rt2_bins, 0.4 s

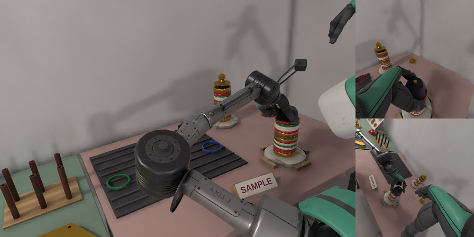R 420 -198 365, 0 -1 -100, 87 50 -1, 96, tips 15 -12 123, 21 106 124, 4 106 125, -13 107 122, -28 104 102. L 520 -82 147, -15 -55 -82, -93 36 -7, 66, tips 18 -12 126, 23 -97 127, 2 -89 126, -10 -40 66, -21 -39 59. Base. Camera -43 504 507, 84 -35 -41, -41 -91 -9

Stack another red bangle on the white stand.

0 128 128 128 128 128 128 0 128 128 128 128 128 128 128 128 128 128 128 128 128 128 128 129 130 137 128 128 128 72 128 134 128 128 128 128 128 123 128 128 128 128 128 128 128 128 128 128
